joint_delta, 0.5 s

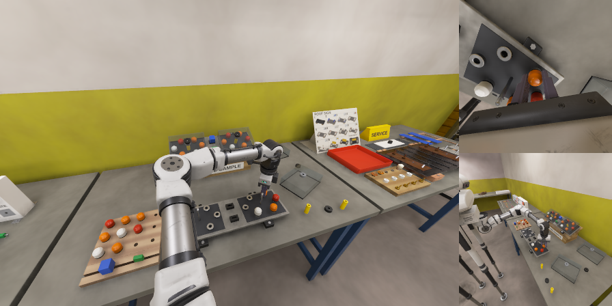R joints -10 102 96 92 -101 -84 -131, 687 -322 61, 1 0 -100, 76 -65 0, 26. Torso joints 618. Base. Camera 256 -26 581, 81 -25 -53, -29 -96 0

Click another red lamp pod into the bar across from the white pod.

R502502496494494492503517 B500500500
